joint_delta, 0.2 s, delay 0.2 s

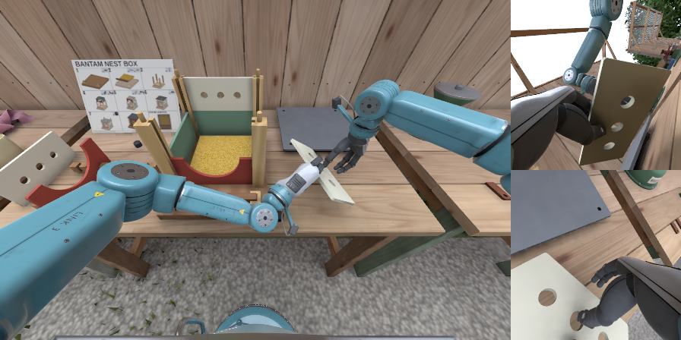R joints 90 45 -83 89 81 -94 116, 530 -246 94, -17 52 -84, 24 -81 -54, 58, tips 15 10 124, 23 83 126, 6 83 125. L joints 77 6 -112 93 -53 -59 104, 502 -172 119, 77 -50 -39, -12 49 -86, 3, tips 15 -37 123, 23 -55 125, 7 -56 124. Torso joints 292. Base. Head 0 48. Camera 153 0 495, 67 0 -74, 0 -100 0

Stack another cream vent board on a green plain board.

R526522512507510478467501t500500500i500500500m500500500 L531498517537583460415497t502479491i498512495m499510495 B500500500
